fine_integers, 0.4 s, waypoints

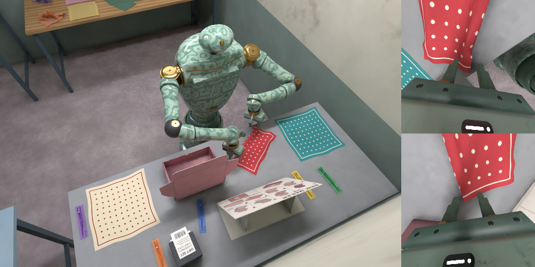R 526 -40 842, 19 13 -97, 81 54 23, 43. L 376 177 841, 19 12 -97, -82 -53 -23, 43. Base. Camera 1018 -470 2039, -50 22 -84, 39 92 1
52638,-4034,84188,14210,26604,3139,4305,37613,17700,84063,-25794,13980,-1671,4309,0,0,0

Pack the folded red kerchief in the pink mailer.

52014,-4173,88227,15513,26439,2257,4705,37596,17546,88025,-25884,15386,-1282,4709,6,5,-2
